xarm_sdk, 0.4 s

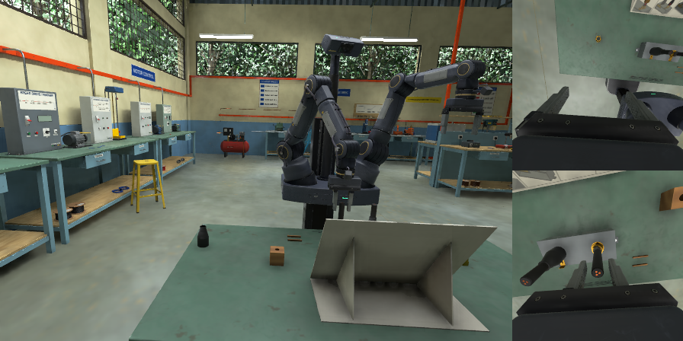R 416 -19 184, 0 0 -100, -5 -100 0, 40. L 318 422 482, -2 0 -100, 2 -100 0, 107. Base. Camera 1428 -295 515, -98 -5 -19, -6 100 3
right.set_servo_cartesian([415.5, -18.9, 184.2, 180.0, 0.0, -2.9])
right.set_gripper_position(313)
left.set_servo_cartesian([318.2, 422.5, 482.2, 179.8, 1.1, 1.3])
left.set_gripper_position(825)
base.move(0.0, 0.0, 0.0)

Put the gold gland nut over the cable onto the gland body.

right.set_servo_cartesian([416.1, -64.3, 246.3, 180.0, -0.1, -6.7])
right.set_gripper_position(377)
left.set_servo_cartesian([344.9, 425.6, 393.8, 179.9, 7.0, 8.9])
left.set_gripper_position(424)
base.move(0.1, 0.1, 0.0)
